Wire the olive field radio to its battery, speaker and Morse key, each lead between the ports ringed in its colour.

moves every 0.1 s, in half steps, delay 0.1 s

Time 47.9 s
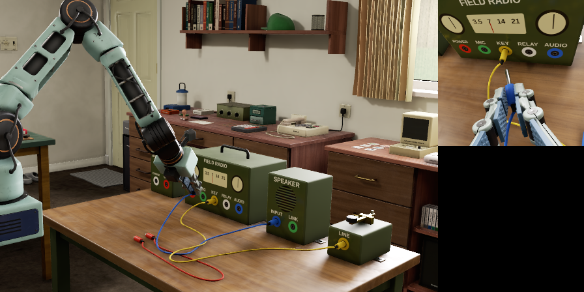C511 R490603627531567567591501458012e416488596

R567546509501538498500
R552544510499536497500
R535538510499528497500
R520530509499520497500
R509520505500512500500
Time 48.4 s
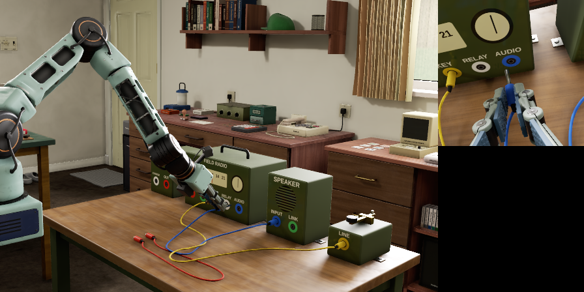C511 R506614629550567555574501432012e418500606

R503510503
hold
R500500500
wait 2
R501500503500502500500
R503500503
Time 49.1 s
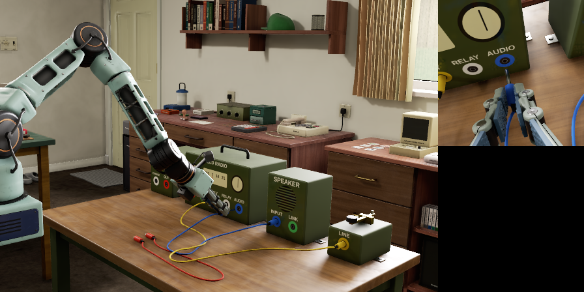C511 R508618630554567551569500427012e417502608

R506502506498502499500
R511502510498502499500
R514500514
R514500514
R515500512
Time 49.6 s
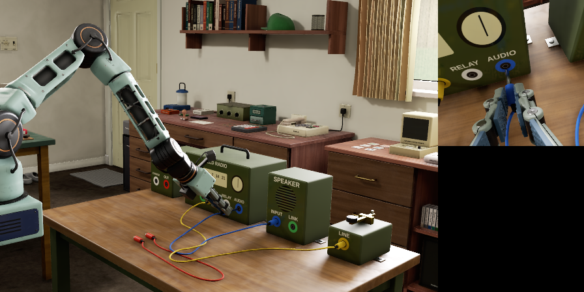C511 R510618632555567550567500426012e417503608

R514500514
R515500512e502508505
R515500512e502508505
R514498514
R515498516
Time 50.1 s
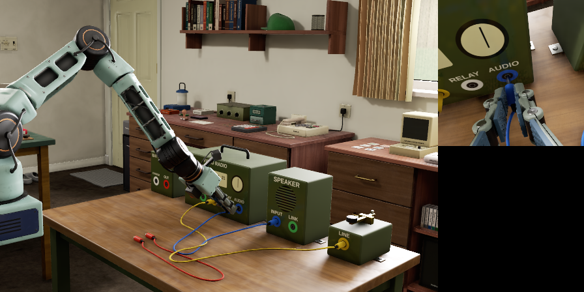C511 R513618636555568550567500426012e419504609

R515498516
R519498519
R519498519
R517498517
R517498519
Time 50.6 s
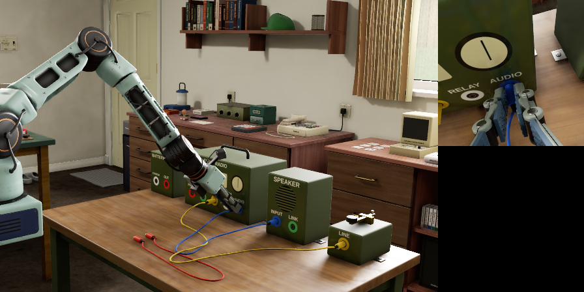C511 R516618638554568549567500426012e420505608

R519498519
R515498516
R512498513
R508500507
R505500504
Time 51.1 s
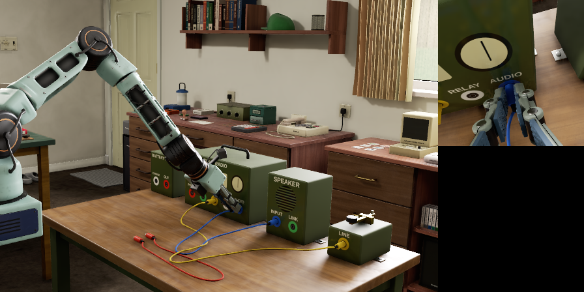C511 R516618638554569549567500426012e421505608

R504500501
hold
hold
R502500501
R499500497
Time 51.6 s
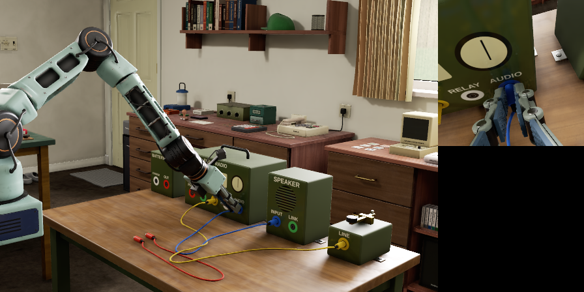C511 R516618638554568549567500426012e420505608

hold
R499500496
hold
hold
R501500498500502500520
hold
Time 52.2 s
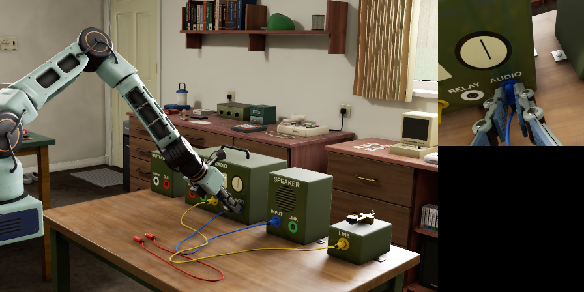C511 R516619638555567550567500426012e420505608

hold
hold
hold
hold
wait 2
R497496497
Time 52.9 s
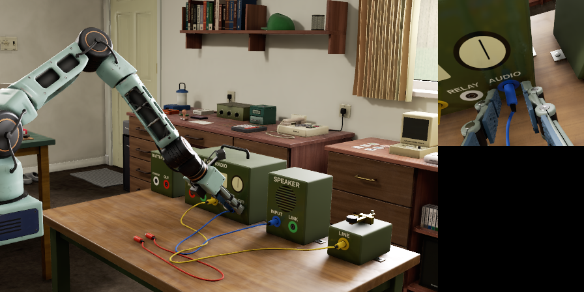C511 R516619638555567549567500426032e420505608

R491492490
R481480482
R473470475500496500500
R464470470500486500500
R461474467499476502500
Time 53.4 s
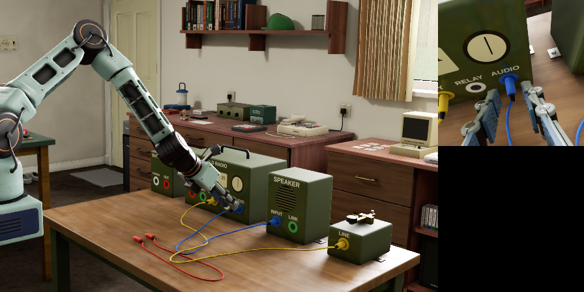C511 R511614634554567551569500427032e418501606

R462482465499468502500e516480472
R462490463500464500500
R460500462499462502500
R460500462501462503500
R460500462501460503500
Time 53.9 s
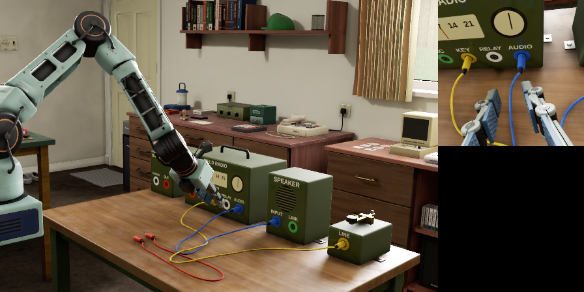C511 R501610624536568564587500452032e422495599

R460502462500460500500
R461502460500460500500
R460502462499460502500e534516482
R462500463499462502500e531518486
R460500462500462500500e529516485
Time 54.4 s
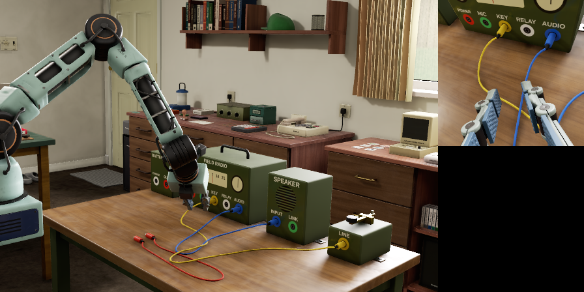C511 R490610614510568573599500486032e432497593

R461500460502462501500e530516483
R460500462501460503500e529518485
R462500463499462502500e524516487
R462502463500462500500e523518489
R461508460500460500500
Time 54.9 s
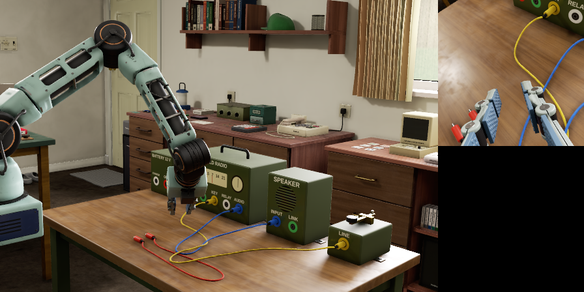C511 R480610603484568572598500522032e439501589

R463514461499462502500
R467522467499462502500
R472528473500462500500
R478530479500464500500
R486524486500468500500e514534509
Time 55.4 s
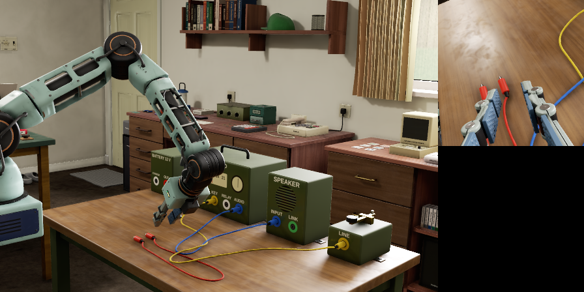C511 R471616594460568561583500555032e445508587

R494514494500478500500
R498508499500490500500
hold
R500500500
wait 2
R495500507
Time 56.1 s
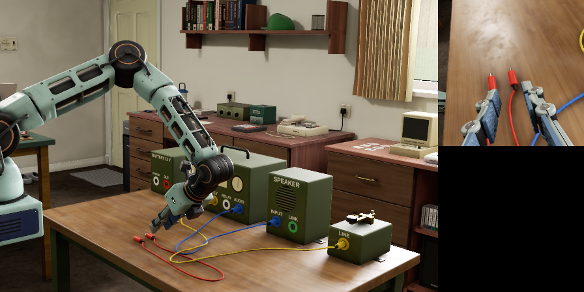C511 R470619593452568556575500566032e447513588

R488504515
R479512529500498500500
R471520539
R474528537
R480532527e492518523
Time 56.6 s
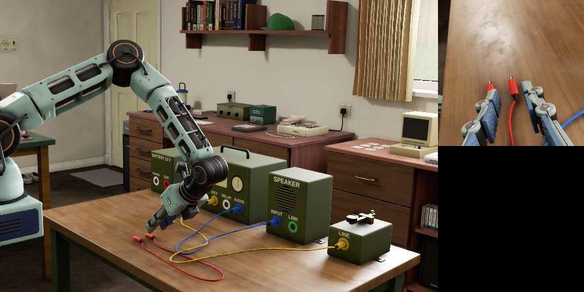C511 R465621599451567555575500567032e445513591

R488530515
R495524507500500500490
R500514500
R503508499
hold
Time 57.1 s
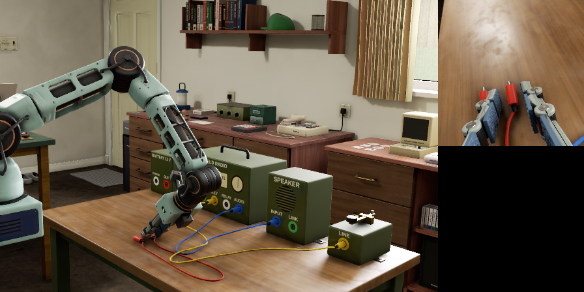C511 R462628602451567555575500567026e444517594

hold
R500502500498500499490
R500502500498500499490
R500500500500500500483
hold
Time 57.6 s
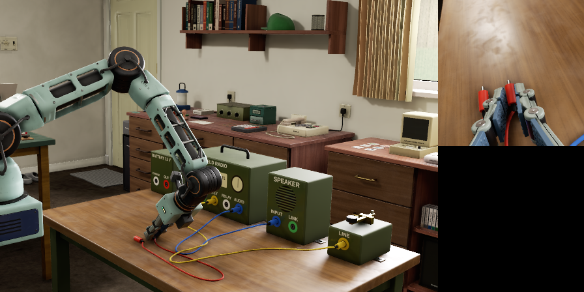C511 R462628603451568555574500567013e444517594

hold
R500500500
hold
hold
hold
